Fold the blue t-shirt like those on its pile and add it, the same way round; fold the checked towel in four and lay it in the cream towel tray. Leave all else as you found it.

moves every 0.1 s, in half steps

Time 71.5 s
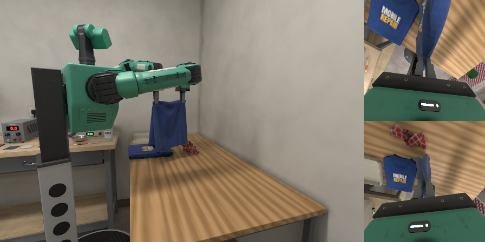C509 R500514566500600500566500425008e509472474 L457514528500600500566500425007e394446597

hold
hold
hold
hold
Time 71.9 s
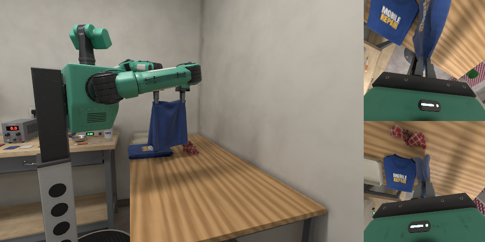C509 R499514566500600500566500425008e509472474 L457514528500600500566500425007e395446597

hold
hold
hold
hold
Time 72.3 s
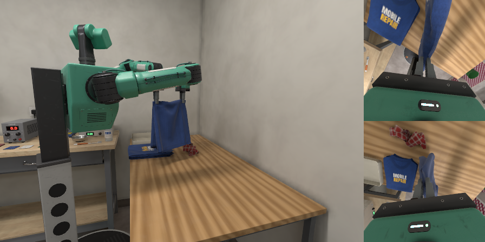C509 R499514566500600500566500425008e509472474 L457514528500600500566500425007e395446596

hold
hold
hold
hold
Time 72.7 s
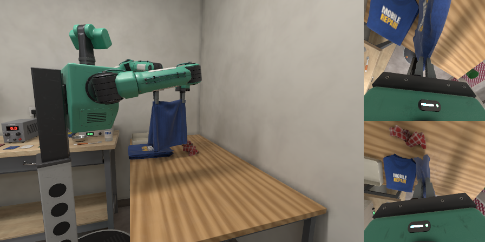C509 R499514566500600500566500425008e509472474 L457514528500600500566500425007e395446597

hold
hold
hold
hold
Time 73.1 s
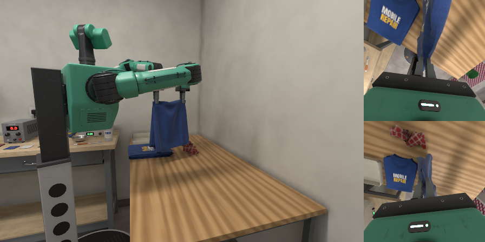C509 R499514566500600500566500425008e509472474 L457514528500600500566500425007e395446597

hold
hold
hold
hold
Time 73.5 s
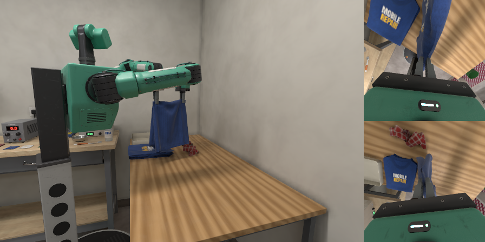C509 R499514566500600500566500425008e509472474 L457514528500600500566500425007e395446597

hold
hold
hold
hold
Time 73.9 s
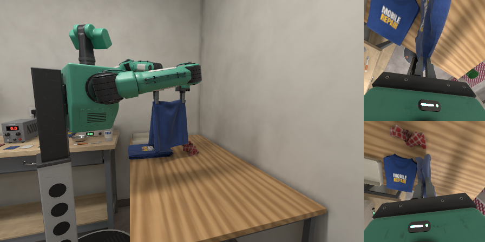C509 R499514566500600500566500425008e509472474 L457514528500600500566500425007e395446597

hold
hold
hold
hold
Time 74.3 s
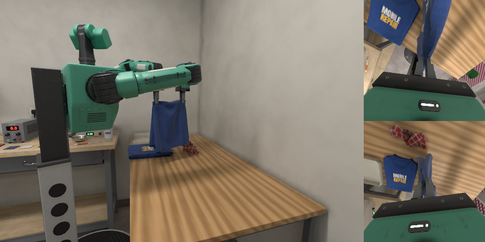C509 R499514566500600500566500425008e509472474 L457514528500600500566500425007e395446597

hold
hold
hold
hold
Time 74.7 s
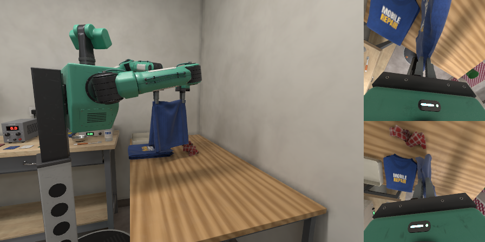C509 R499514566500600500566500425008e509472474 L457514528500600500566500425007e395446597

hold
hold
R502498498500506500500 L495498510500506500500
R506498496500512500500 L492498521500512500500
R512498495500520500500 L489498533500520500500
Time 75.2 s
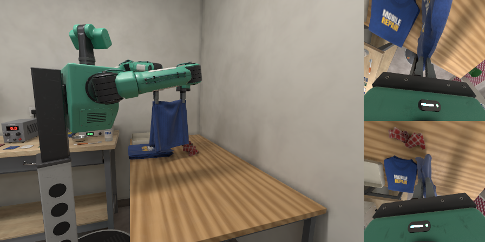C509 R501514565500600500561500421008e509472473 L456514531500600500561500421007e393447598

R514498495500526500500 L489498543500526500500
R514498495500528500500 L490498549500528500500
R512498495500528500500 L490500547500528500500
R512496495500528500500 L492498548502528500500
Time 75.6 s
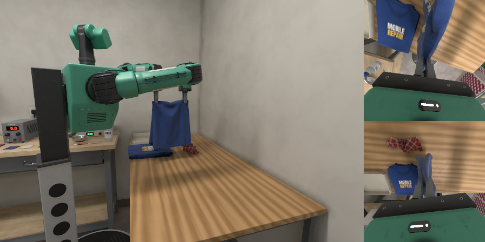C509 R504514565500600500546500411008e509472472 L455514541500600500546500411007e387451605

R510496495500528500500 L494498548502528500500
R508498495500528500500 L494498548500528500500e474516522
R508498497500528500500 L496498550500528500500
R506498496500530500500 L498498550502528500500
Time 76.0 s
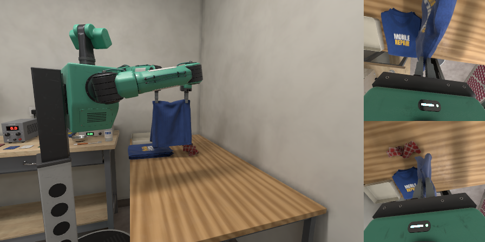C509 R507514564500600500524500403008e510472472 L454514553500600500524500403007e381455610

R504498496500530498500 L498498550502528500500
R504498496500528498500 L498498550500530500500
R504496496500528500500 L500498548500530500500
R502496498500528500500 L500498548500528500500
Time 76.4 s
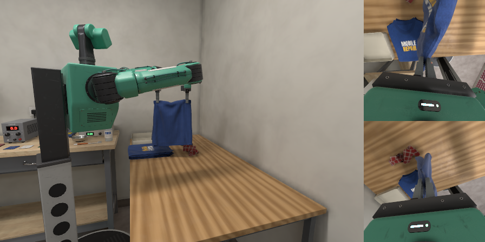C509 R508514564500600500502500400008e510471471 L454514564500600500502500400007e376459614

R502498498500528500500 L500500548502528500500
R500498498500530500500 L502500550502528500500
R500498498500530500500 L502498550500528500500
R500498498502528500500 L502498550500528500500e485512509
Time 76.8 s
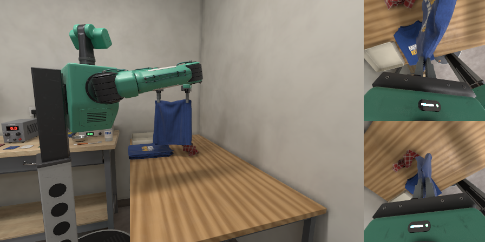C509 R509514564500600500483500401008e510471471 L455514574500600500483500401007e372463617

R498498496502528500500 L504498550502528500500e487510507
R498496496500528500500 L504496548502528500500e494512506
R498498496500530500500 L504498548500528500500e491514507
R498498500500530500500 L504498550500528500500
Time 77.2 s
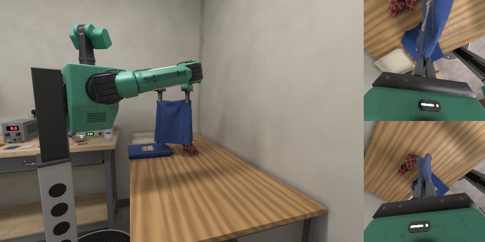C509 R509514564500600500460500408008e510471471 L457514587500600500461500408007e369465618

R496498500500528500500 L504498550500528500500
R492498503500528500500 L508498551502530500500
R490498505500528500500 L510500551502530500500
R487500509500528500500 L512500551500528500500
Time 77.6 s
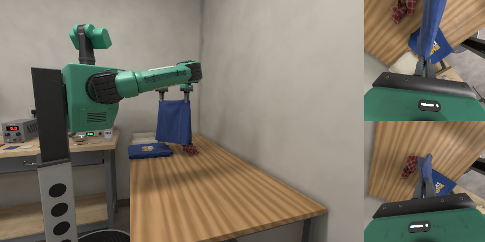C509 R507514565500600500444500417008e509470472 L458515597499600500444500417007e368467619

R485500511500530500500 L514500553500528498500
R483500513500530500500 L516500553500528498500
R479500516500528500500 L516500551502528500500e518504495
R477500518500528500500 L518500552502528500500e523502494
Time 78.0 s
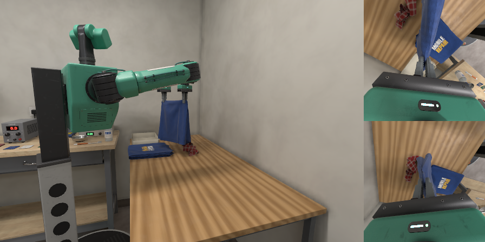C509 R503515569500600499426500433008e507470476 L463515610500600500426500433007e369470619

R477500518502528500500 L520500554502528500500e525508494
R472500520502528500500 L522502554500530500500e527514494
R472502522500530500500 L524500554500530500500e531510490
R470502524500530500500 L524502554500528500500e535508489
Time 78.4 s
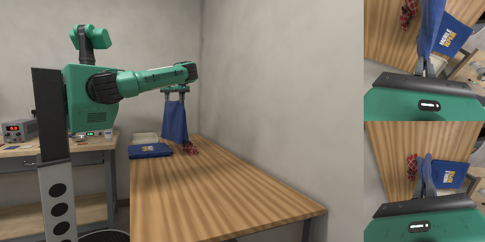C509 R499516574500600500415500448008e504469481 L467516621500600499414499448007e374471618

R468502524500528500500 L524502552502528498500e537510489
R470500522500526500500 L522500548502526498500e537508487
R475500518500522500500 L519500540502522500500
R479500512502516500500 L516498529502516500500
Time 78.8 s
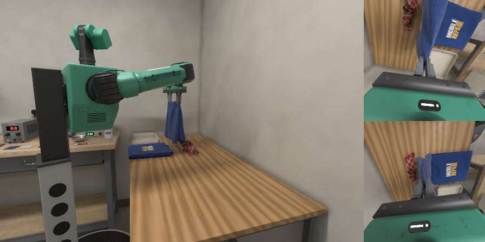C509 R492517580500600500406500467008e501469486 L473517633499600500406499467007e380472616

R485500507502512500500 L511498519500512498500
L505498508
R496498498500502500500 L500498500502502500500
hold
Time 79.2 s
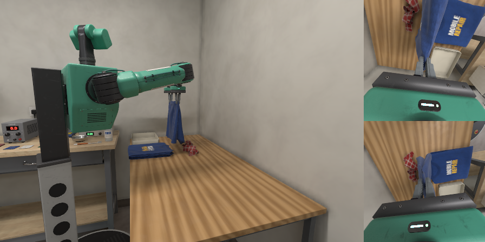C509 R491517581500600500405500470008e500469488 L474517636500600500405500470007e382473615

hold
hold
hold
R502496496
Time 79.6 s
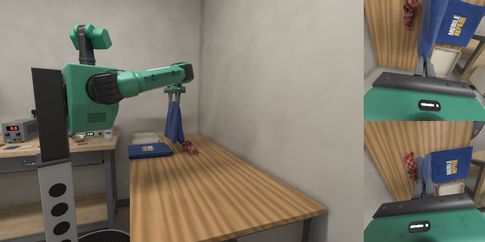C509 R491517581500600500405500470008e500469488 L474517635500600500405500470007e382473615

L500496494
hold
hold
hold
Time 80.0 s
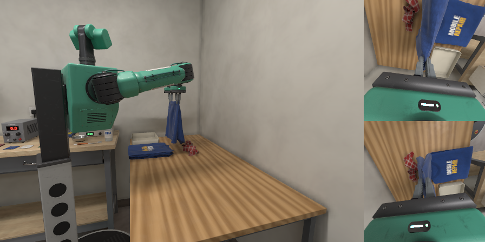C509 R491517581500600500405500470008e500469488 L474517635500600500405500470007e382473615

R498498496
hold
hold
hold
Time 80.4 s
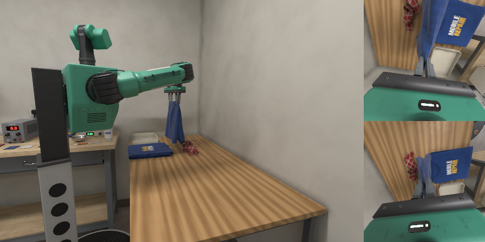C509 R491517581500600500405500470008e500469488 L474517635500600500405500470007e382473615

hold
hold
hold
hold
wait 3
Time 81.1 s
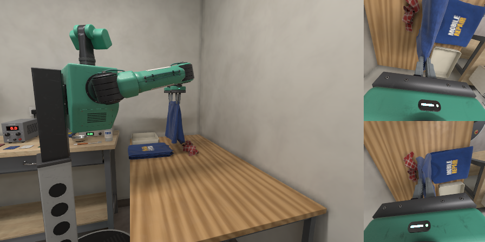C509 R491517581500600500405500470008e500469488 L474517635500600500405500470007e382473615

R496510496 L494510496
R490524493 L490524493
R485538493 L483538493
R477546490e504516502 L477544492
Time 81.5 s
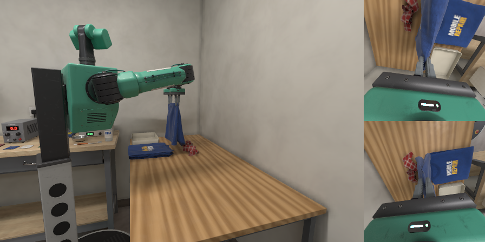C509 R490520580500600500405500470008e501471487 L473521635500600500405500470007e380475617

R469548486e506518498 L469546488
R465544485 L465544485
R463544483500500498500 L463542483500500498500
R463542483 L463542483e465518513
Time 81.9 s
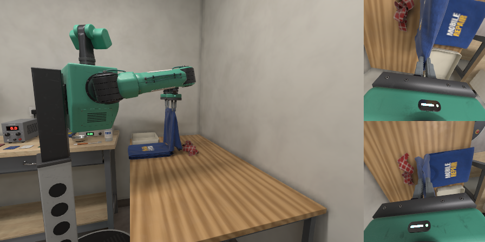C509 R482532578501600500405500470008e502475486 L465532632500600501405501470007e371480621

R463542485502502498500 L463542485500500498500e463514511
R463542485502502496500 L461540485500500496500
R461540483 L461540485
R459540485500500498500 L461540485500502498500
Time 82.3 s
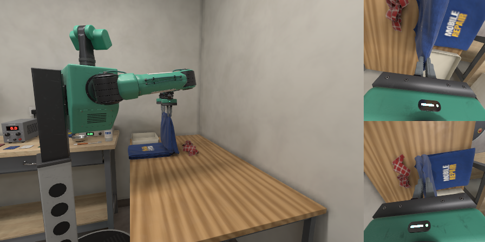C509 R474542575503600501404503471008e503478486 L457542630503600501405503470007e362483624

R461542485500500496500 L459540485500502498500
R461540483 L459540485502500496500
R459538483502500498500 L459538485
R459538485502500498500 L459538483500500498500
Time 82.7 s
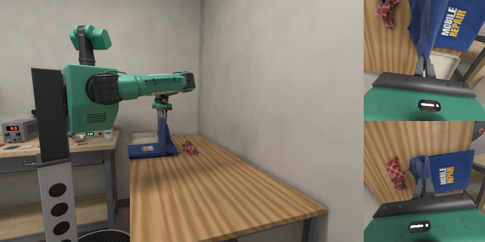C509 R465551573505600501405505470008e502482488 L448551627505600502405505470007e352488626

R459538485500500496500 L459538483500500496500
R459538485 L459538485e462512503
R459540485502500496500 L459538485500500496500
R459540483 L459538485
